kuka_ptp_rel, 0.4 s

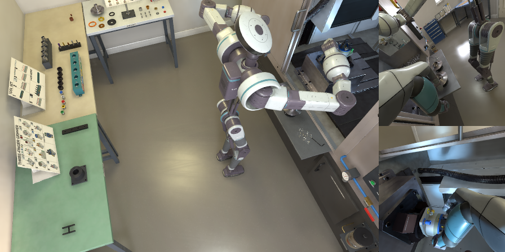R joints 88 23 -84 97 39 -47 -12, 786 141 347, 78 -8 -62, 12 99 1, 52, tips 21 10 153, 21 110 155, 8 54 93. L joints 112 98 -121 122 115 -63 -73, 369 419 201, 2 1 -100, -6 100 1, 19, tips 22 -31 153, 23 -85 155, 9 -55 93. Torso joints 571. Base. Camera -615 -1071 1805, 11 52 -84, 96 -28 -5

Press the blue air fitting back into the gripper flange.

R: PTP_REL {A1 0.54, A2 -2.34, A3 2.00, A4 -3.63, A5 5.31, A6 -8.25, A7 6.47}
R: GRIP(31.1)
R: SET_thumb({thumb_x 0.2, thumb_y 8.7, thumb_z 0.1})
R: SET_index({index_x 0.2, index_y -12.7, index_z 0.0})
L: PTP_REL {A1 0.00, A2 0.01, A3 0.00, A4 -0.03, A5 0.03, A6 -0.01, A7 -0.05}
L: GRIP(19.0)
